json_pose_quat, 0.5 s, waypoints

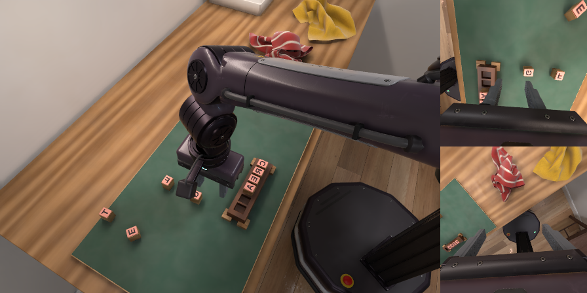R 438 70 341, 0 0 -100, 0 -100 0, 110. L 242 567 86, 0 -1 -100, 86 52 0, 44. Base. Camera 5 696 604, 49 -31 -82, -53 -85 0
{"right": {"position": [0.438, 0.070, 0.341], "rotation": [0.002, 1.000, 0.000, -0.001], "gripper": 0.110}, "left": {"position": [0.242, 0.567, 0.086], "rotation": [0.002, 0.491, 0.871, -0.002], "gripper": 0.044}, "base": [0.000, 0.000, 0.000]}

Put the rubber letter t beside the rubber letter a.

{"left": {"position": [0.317, 0.751, 0.076], "rotation": [0.001, 0.467, 0.884, 0.001]}}
